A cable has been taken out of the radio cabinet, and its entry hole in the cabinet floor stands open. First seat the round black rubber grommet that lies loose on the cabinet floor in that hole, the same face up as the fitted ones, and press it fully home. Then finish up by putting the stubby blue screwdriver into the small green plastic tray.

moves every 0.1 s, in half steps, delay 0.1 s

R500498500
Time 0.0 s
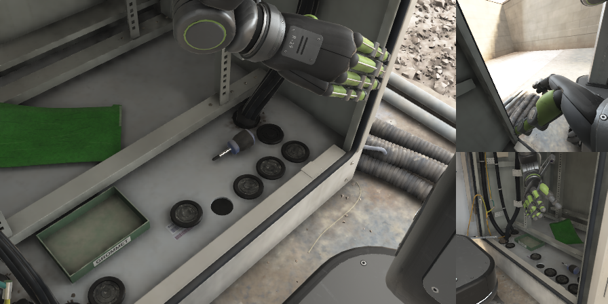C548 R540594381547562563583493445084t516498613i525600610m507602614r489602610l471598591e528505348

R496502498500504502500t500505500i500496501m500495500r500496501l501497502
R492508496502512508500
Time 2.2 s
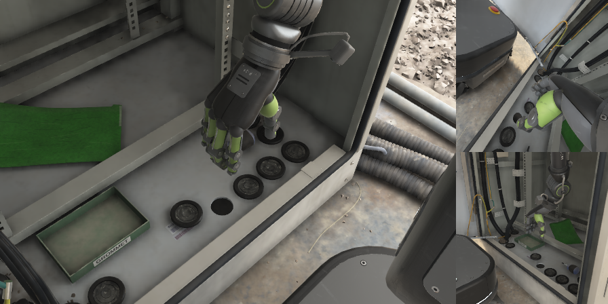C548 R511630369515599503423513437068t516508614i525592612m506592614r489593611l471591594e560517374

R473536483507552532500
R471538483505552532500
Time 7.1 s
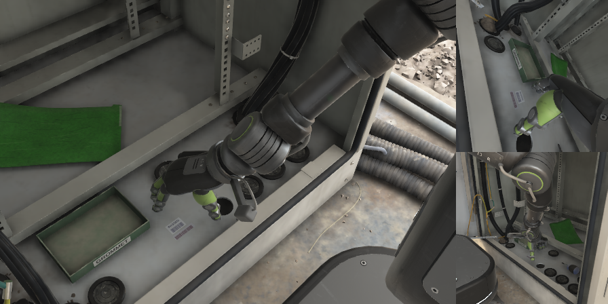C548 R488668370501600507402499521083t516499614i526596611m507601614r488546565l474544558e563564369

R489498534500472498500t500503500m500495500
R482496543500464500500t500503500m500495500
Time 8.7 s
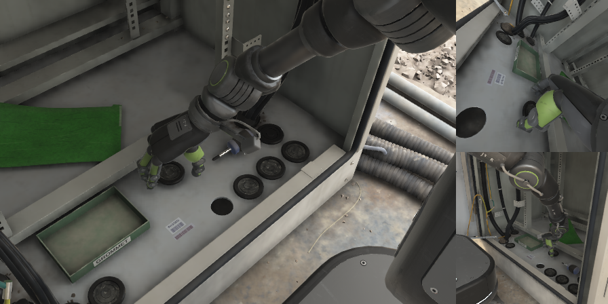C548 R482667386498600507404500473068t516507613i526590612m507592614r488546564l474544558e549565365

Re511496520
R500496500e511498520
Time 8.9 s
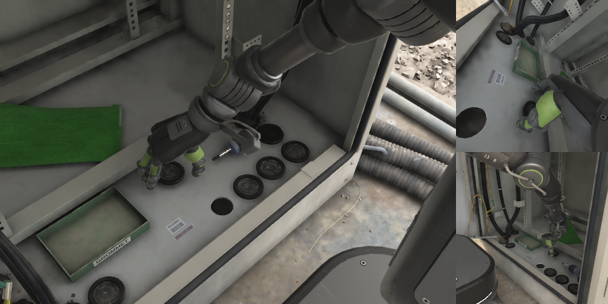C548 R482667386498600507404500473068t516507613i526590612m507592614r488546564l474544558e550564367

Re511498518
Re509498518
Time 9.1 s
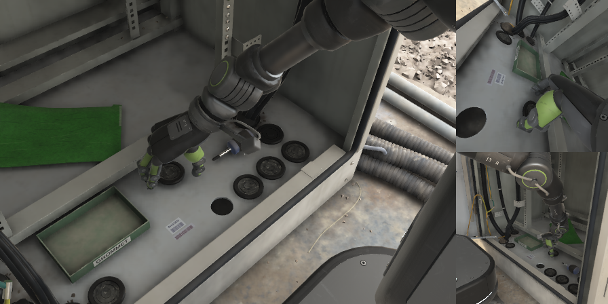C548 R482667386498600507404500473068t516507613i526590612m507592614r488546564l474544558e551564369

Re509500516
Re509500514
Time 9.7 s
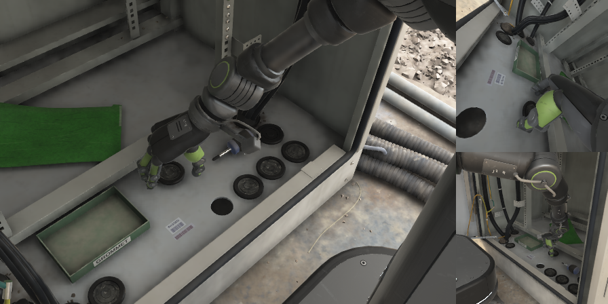C548 R482667386498600507404500473068t516507613i526590612m507592614r488546564l474544558e554564374

Re506504506
Re508504506
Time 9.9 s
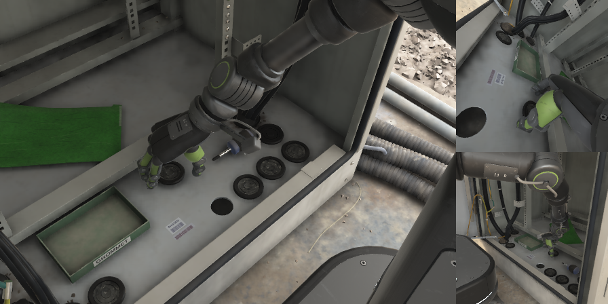C548 R482667386498600507404500473068t516507613i526590612m507592614r488546564l474544558e555565374

R500498500e508506504
Re506506500
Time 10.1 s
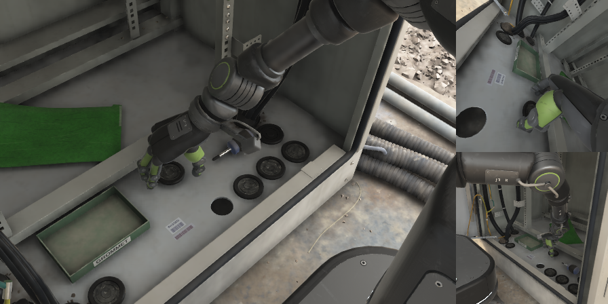C548 R482667386498600507404500473068t516507613i526590612m507592614r488546564l474544558e556565375

Re502504500
R500500500e502504500
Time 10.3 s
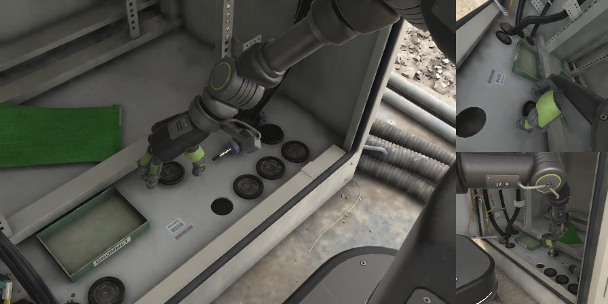C548 R482667386498600507404500473068t516507613i526590612m507592614r488546564l474544558e556566375

Re502504500
Re500504500
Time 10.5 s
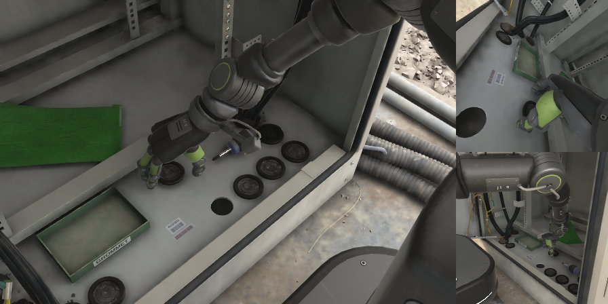C548 R482667386498600507404500473068t516507613i526590612m507592614r488546564l474544558e557566375

hold
R500500498
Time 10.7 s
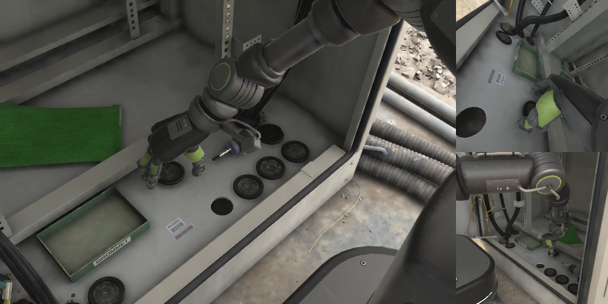C548 R482667387498600507404500473068t516507613i526590612m507592614r488546564l474544558e557566375

hold
hold
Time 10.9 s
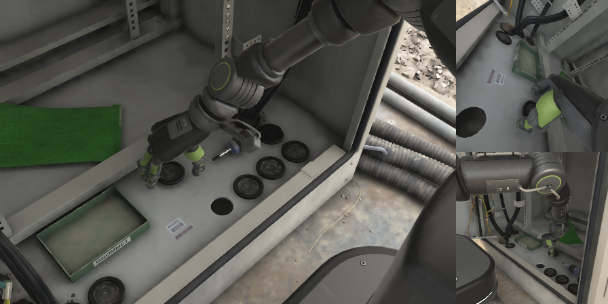C548 R482667387498600507404500473068t516507613i526590612m507592614r488546564l474544558e557566375

hold
R493498516500484500500
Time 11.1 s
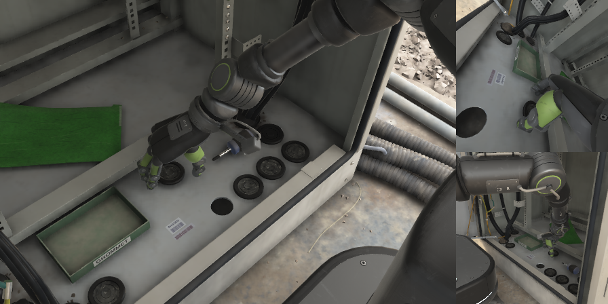C548 R482667386498600507404500473068t516507613i526590612m507592614r488546564l474544558e557566375

R489498532500470500500
R489502532502474500500
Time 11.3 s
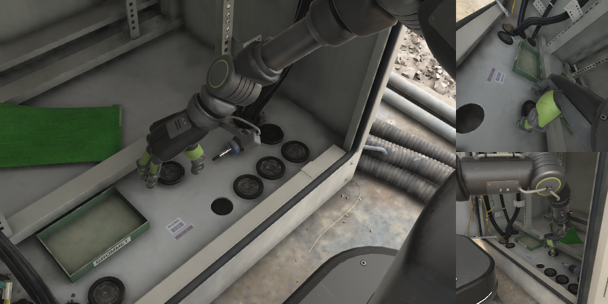C548 R481667389498600506406500466068t516507613i526590612m507592614r488546564l474544558e556567375

R493506520502484500500
R496504510
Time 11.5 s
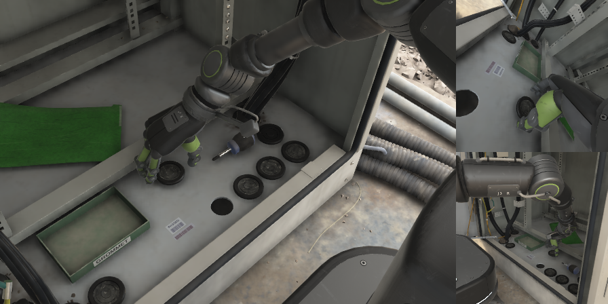C548 R480668391497600507409500459068t516507613i526590612m507592614r488546564l474544558e554571375

R498502504
hold
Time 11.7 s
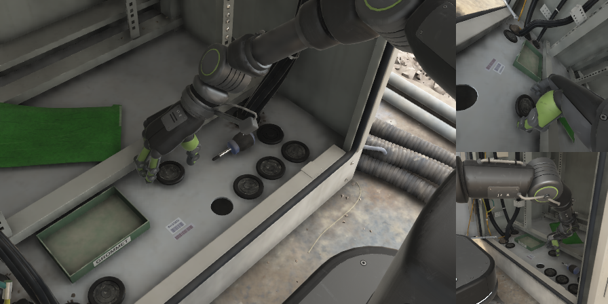C548 R480668392497600507410500457068t516507613i526590612m507592614r488546564l474544558e553573374

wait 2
R500500500
R500504504
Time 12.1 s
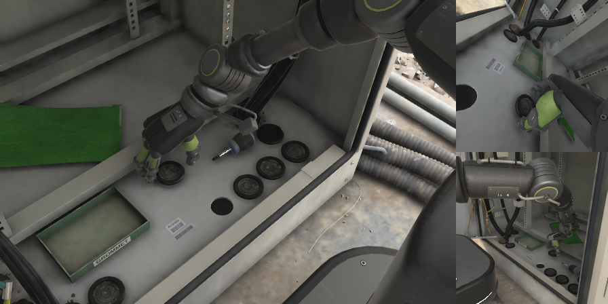C548 R480668392497600507410500457068t516507613i526590612m507592614r488546564l474544558e553573374

R500508504
R500510502
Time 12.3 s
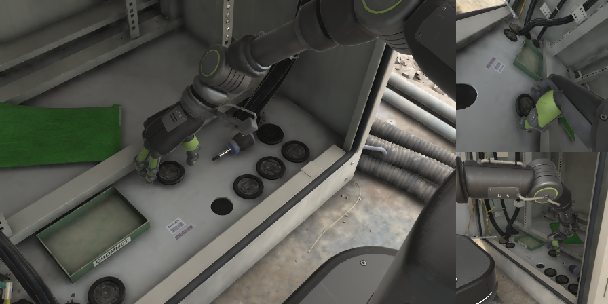C548 R480669393497600507410500457068t516507613i526590612m507592614r488546564l474544558e553573374

R500510500
R500510500
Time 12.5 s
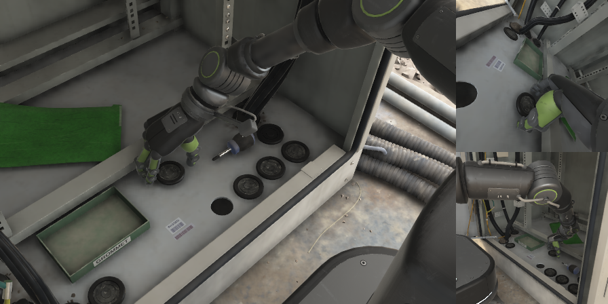C548 R480670393497600507410500457068t516507613i526590612m507592614r488546564l474544558e553575374

R500510500
R498510500
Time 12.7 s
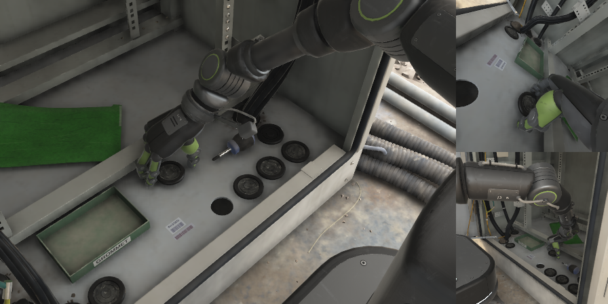C548 R480671393497600507410500457068t516507613i526590612m507592614r488546564l474544558e552576374

R500498500
hold
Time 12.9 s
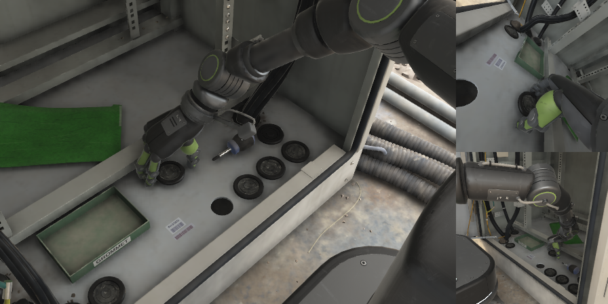C548 R479672393497600507410500457069t516506613i526590612m507592614r488546564l474544558e552576374

Rt500501500
R500498498
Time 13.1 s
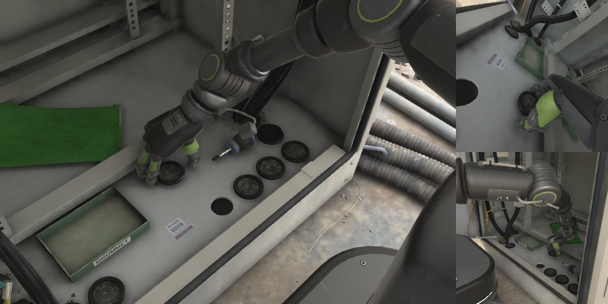C548 R480672393497600507410500457068t516507613i526590612m507592614r488546564l474544558e552576374

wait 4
Rt500503500i500497501m500498500
R500496498t500509500i500491501m500492500
Rt500512500i500489501m500488500
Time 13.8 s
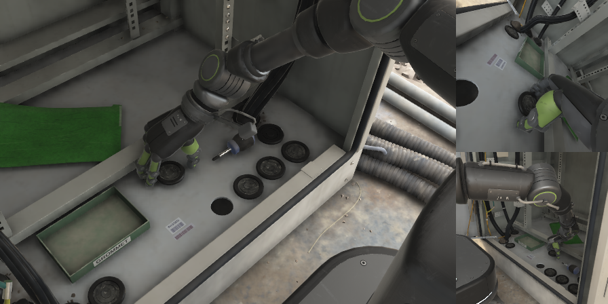C548 R480671393497600507410500457067t516508613i526590613m507592614r488546564l474544558e552576374

Rt500507500i500494501m500492500
Rt500504500i500501500m499500500r500500499
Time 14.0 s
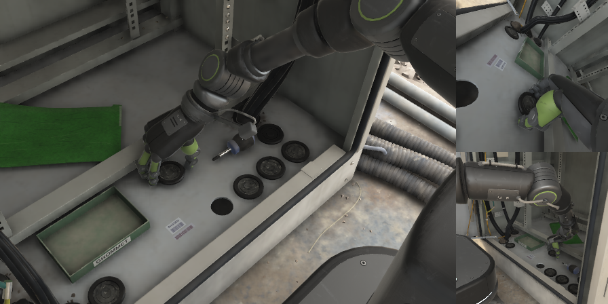C548 R480671393497600507410500457054t516514613i526583613m507586614r488546564l474544558e552576374

Rt501508499i500499500m499500500r500500498l501500498
Rt501512498i499496500m500498499
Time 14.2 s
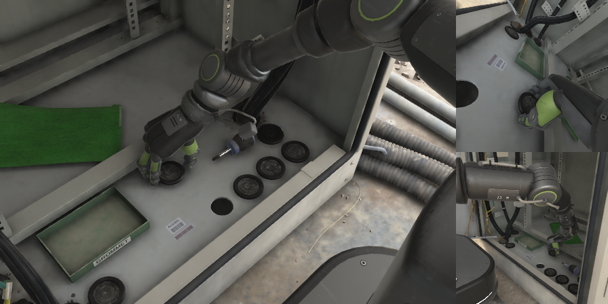C548 R480671393497600507410500457052t516515613i526583614m507583615r488546564l474544558e552576374

Rr500500498
Rt501514498i499493500m500493499r500500498l501500498
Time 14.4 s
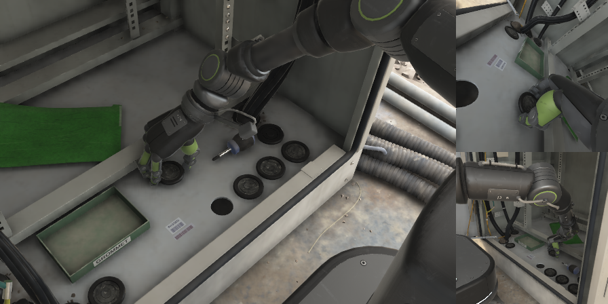C548 R480671393497600507410500457050t516517613i526582614m506584614r488546562l474544557e552576374

Ri500493500m500493499r500500498
Rt501514498r500500498l500500498
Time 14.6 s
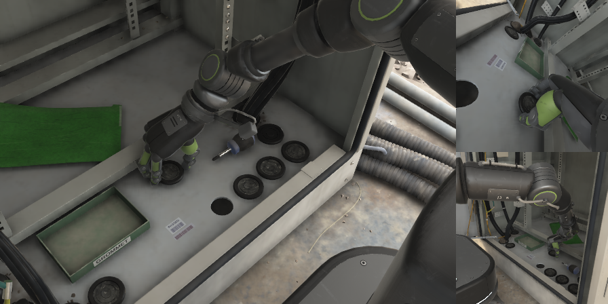C548 R480671393497600507410500457048t516518613i525581614m507582614r488546561l475544556e552576374

Rm500495500r500500498l500500498
R500492500
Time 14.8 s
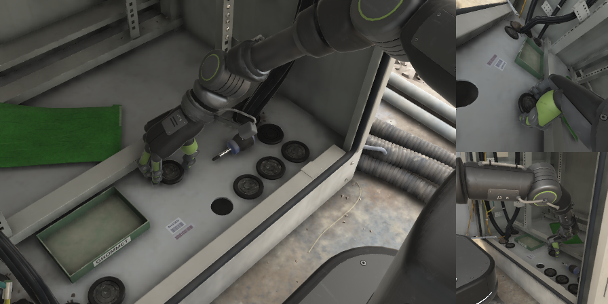C548 R480671393497600507410500457046t516518613i526579614m507580614r488546560l475544555e552576374

R500478500t502514498r500500498l500500498
R502462498500502500500
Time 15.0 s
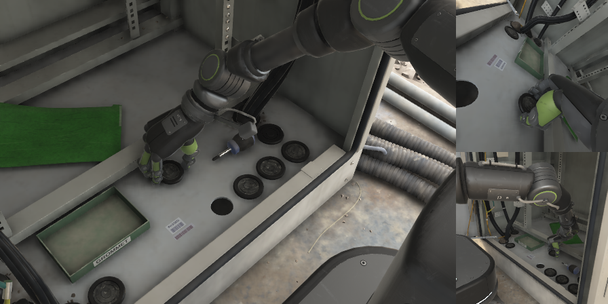C548 R480671393497600507410500457045t515518613i526578614m507580614r488546559l475544554e552575374

R510450492500506500500
R521454487500514500500t503512498m500498499r500500498l500501499
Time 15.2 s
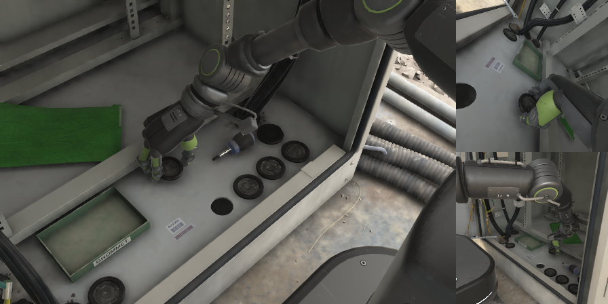C548 R480667393497600507410500457044t516519613i526578614m507579614r488546558l475544553e553572374

R531472481500526498500t502510499i500499500
R537488475498534498500t502507499m500499500r500501498
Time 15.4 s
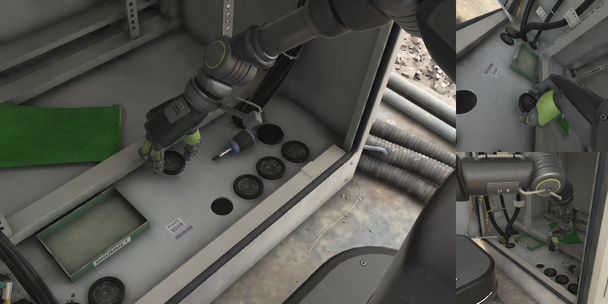C548 R482662392497600507408500461043t516519613i526578614m507579614r488546558l475544552e557567375

R541494473498536500500t501506499m500500501
R545496472500536500500i500499500
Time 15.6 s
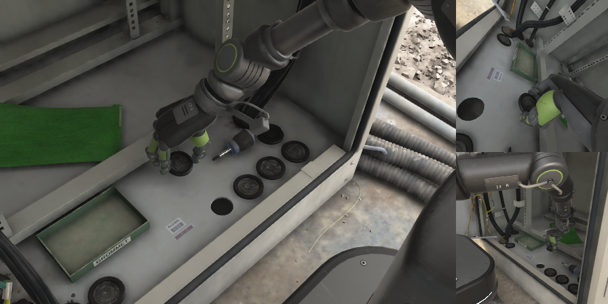C548 R485661389498600507404501472043t516520613i526578614m507579614r488546556l474545552e561562375

R545498472500536500500m500499500r500501500
R545498470500536500500
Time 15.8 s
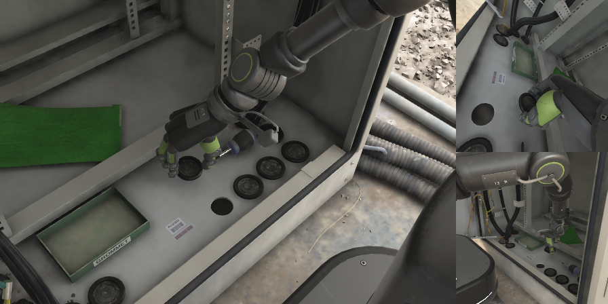C548 R490661387499600507401500485044t517519613i526578614m507580615r488547556l474545552e565558375

R543500472498534498500
R537498475500530498500t501507499
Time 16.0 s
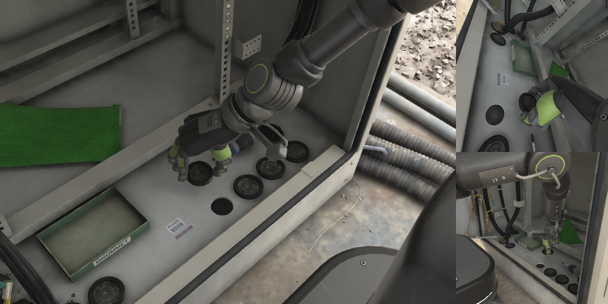C548 R494661384500600507400500498044t517519613i526579614m507580614r488547556l474545552e568556375

R525498483500520500500t501509499i499498500m500498500
R514500491500512500500t501510499i499497500r500500499
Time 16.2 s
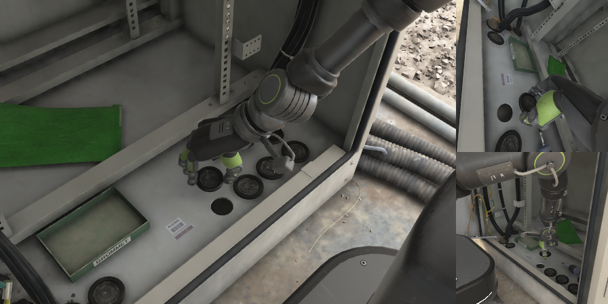C548 R499661381501600507400500510044t517519613i526579614m507580614r488548556l474545552e570553375

R506500496t502513498i499494500m500494499
Rl500501499
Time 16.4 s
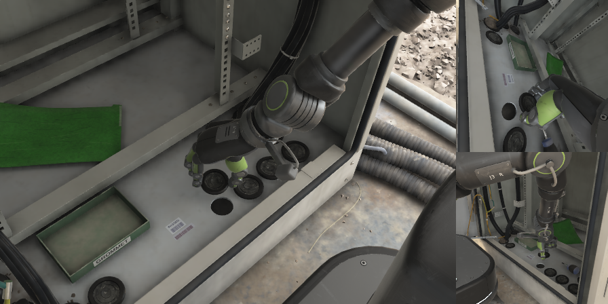C548 R500661380501600506401500515043t517520613i525579614m507580615r488548556l474545552e571553375

R500498500t501511498i500495500m500495499
Rt501509499i500496500m500497500
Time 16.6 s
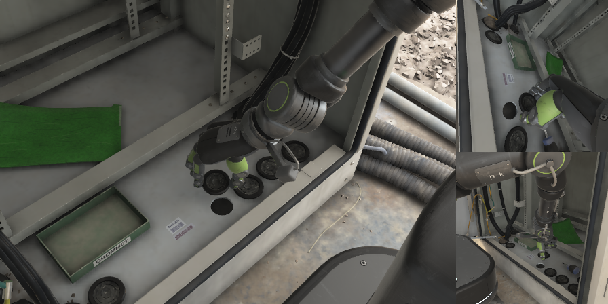C548 R501661380501600506401500515042t517520613i525578614m507579614r488548555l474545551e571553375

Rt501507499i500497500m500498500l500500501
Rt501506499i500498500m500499500r500500501l500499501
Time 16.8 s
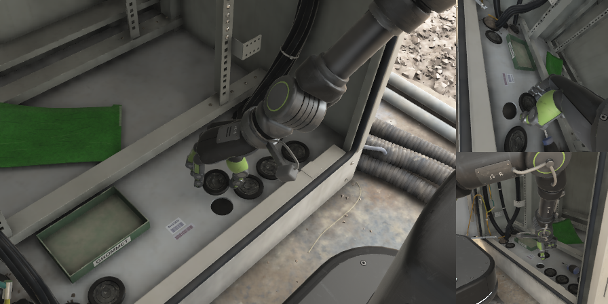C548 R501661380501600506401500515042t517520613i526578614m507579614r488548555l474546551e571553375

Rt501505500i500499500r500500502l500499502
Rt501504500m499500500r500499503l500499502
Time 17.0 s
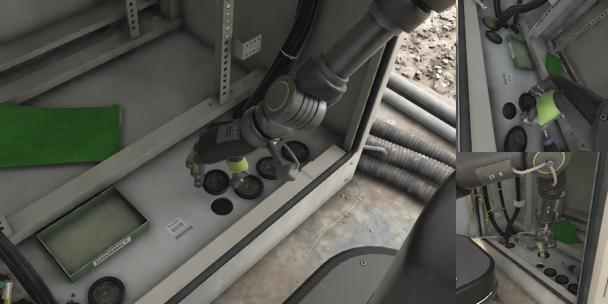C548 R501661380501600506401500515043t517520613i526578614m507579614r488548556l474545551e571553375

Rt500504500r500499503l500499503
Rt500504500r500499503
